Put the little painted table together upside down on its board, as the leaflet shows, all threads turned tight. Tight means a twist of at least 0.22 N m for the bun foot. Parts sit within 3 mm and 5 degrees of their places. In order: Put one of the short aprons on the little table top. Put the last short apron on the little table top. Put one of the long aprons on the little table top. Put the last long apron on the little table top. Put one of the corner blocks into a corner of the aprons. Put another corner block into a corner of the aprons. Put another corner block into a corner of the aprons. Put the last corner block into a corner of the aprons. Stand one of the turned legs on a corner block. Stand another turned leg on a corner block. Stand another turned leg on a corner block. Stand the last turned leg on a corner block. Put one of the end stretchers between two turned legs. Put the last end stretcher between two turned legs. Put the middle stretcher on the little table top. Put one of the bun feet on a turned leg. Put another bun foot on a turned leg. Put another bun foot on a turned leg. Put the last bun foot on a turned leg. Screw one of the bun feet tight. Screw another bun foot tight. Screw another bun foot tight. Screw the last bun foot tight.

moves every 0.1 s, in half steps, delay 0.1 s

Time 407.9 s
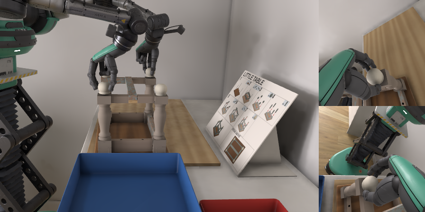C516 R460551481500600500410500543035t515521624i524570625m506572626r490540566l479539560e408490445 L494552559500600500534500406035t515479624i524428626m506429625r490460566l478461560e444482591

R496500502502570499500t501509499i500498500m500495499r500501498l500501498 L501498502500570500500t500491498i500504499m500502499r500499498l501499498
R496498502502598499500t502515497i499496499m500493498r500500497l501500497e448490429 L501498502500598500500t501487498i499506499m500504498r500500497l501500497e483460550
R497498503502612499500t501515497i499495499m500493498r500500497l501500497 L499498503499610498500t500490498i499504499r500500497l501500497
R498496505502614499500t502515497i499494498m500491497r500500497l501500497e424484425 L499498503499612498500t500490498i499504499m500505498r500500497e476484586
R500496504502614499500m500490497r500500497 L502498504499612498500t500488497i500505499m500506498r500500497l500500497
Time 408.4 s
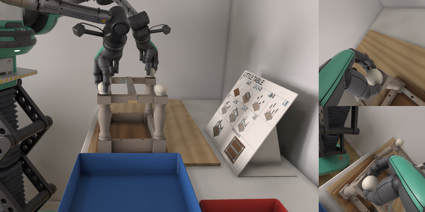C516 R459551482500600499466501594032t515523624i523569625m506571626r490540563l479539557e398489432 L494552559500600500458500409033t516477624i523429625m506430625r490460563l479461557e441474602

R501496506502614499500r500500497l500500498e422470446 L503498503499612498500i500506499r500500497e467520605
R501494506504608498500r500500497l500500498 L503496503499606498500t500487497i500505499r500500497l500500498
R501494506504600498500e448444482 L503496503499598498500r500499497l500499498
R501494506504584498500r500501497l500501498 L505496502499584498500l500499498e462532575
R501494506502566499500e484426518 L505496502499566498500
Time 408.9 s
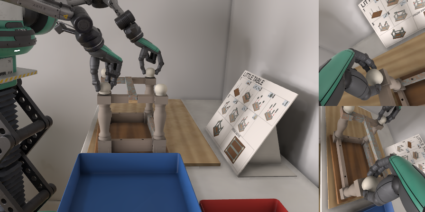C516 R459551482499600500558501581032t515522624i523568625m506570626r491540559l479539553e380480420 L494552559499600501401500483032t516478624i524430625m506430625r490460559l479460553e432477627

R502494508500556500500 L506496504499554498500r500499498l500499499
R501494506500552500500r499501499l500501499 L505496502499552498500
R500496504500552500500e507428548 L505496502497552499500
R498496505500552500500e506458532 L505496502498552501500i499503499m501504499r499499499l500499499
R500496504498554501500i500497500r500501499l500501499e506494508 L505496502498554501500
